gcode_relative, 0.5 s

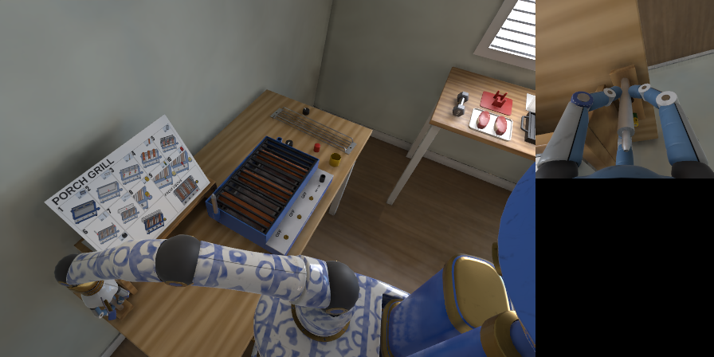R 652 131 81, -1 -1 -100, 87 49 -1, 11, tips 0 -13 146, 13 7 146, -11 7 146. Base. Camera 156 268 1020, 16 -61 -77, -96 -29 3

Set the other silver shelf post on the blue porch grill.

G91 G1 X-48.0 Y-35.0 Z92.8 A-0.1 B0.0 C-3.1 S0.0
M100 (thumb) 0.0 1.7 -0.5
M100 (index) -3.0 -1.0 -1.4
M100 (middle) 2.2 -1.8 -1.3
